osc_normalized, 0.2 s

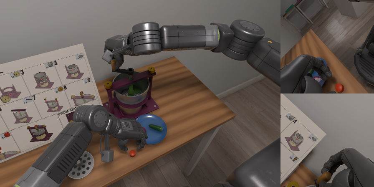R 567 120 243, 24 4 -97, 96 16 24, 13, tips 15 32 124, 24 60 125, 6 60 124, -10 43 56, -22 42 51. L 337 170 64, 0 0 -100, 19 98 0, 31, tips 15 -24 124, 24 -70 126, 7 -70 125, -10 -40 66, -21 -39 60. Base. Camera 73 301 666, 57 -34 -75, -48 -87 2

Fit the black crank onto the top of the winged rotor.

[0.003, 0.002, -0.006, 0.001, 0.032, 0.014, 1.00, 0.000, 0.000, 0.000, 0.000, 0.000, 0.000, 0.000, 0.000, 0.000, 0.000, 0.000, 0.000, 0.000, 0.000, 0.000, 0.000, 0.000, 0.000, 0.000, 0.000, 0.000, 0.36, 0.000, 0.000, 0.000, 0.000, 0.000, 0.000, 0.000, 0.000, 0.000, 0.000, 0.000, 0.000, 0.000, 0.000, 0.000, 0.000, 0.000, 0.000]
